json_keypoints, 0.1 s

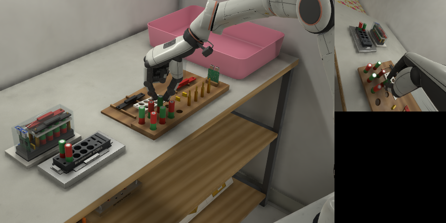R 715 100 858, 3 4 -100, 59 81 4, 2, tips 21 48 176, 23 82 178, 9 62 94, -13 57 83, -30 57 75. Camera -343 787 1604, 70 -47 -54, -54 -84 4
{"arm": {"points": [711.8, 96.0, 977.5, 708.3, 91.3, 857.1, 721.5, 109.3, 858.1], "thumb": [21.3, 48.3, 176.2], "index": [22.9, 82.4, 177.6], "middle": [9.5, 61.5, 93.7], "ring": [-13.4, 57.4, 83.4], "little": [-30.2, 57.4, 75.4]}}

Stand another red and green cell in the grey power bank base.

{"arm": {"points": [711.8, 96.5, 988.5, 708.9, 92.8, 868.1, 720.8, 108.9, 869.0], "thumb": [22.5, 60.2, 172.4], "index": [23.8, 72.2, 174.1], "middle": [9.4, 61.6, 90.7], "ring": [-14.5, 58.3, 80.3], "little": [-30.1, 58.2, 73.1]}}
